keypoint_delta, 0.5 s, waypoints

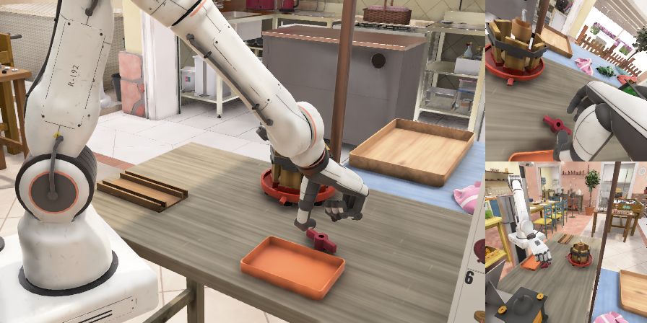R 188 529 954, -5 100 7, 84 0 54, 27, tips 24 32 155, 24 100 156, 9 62 106, -14 57 94, -30 56 84. Base. Camera 589, 1 37 93, 100 -2 0

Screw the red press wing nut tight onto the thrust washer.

R500500500409500441591500559t499454521i509544522m500585572r500500499l500500500 B500500500
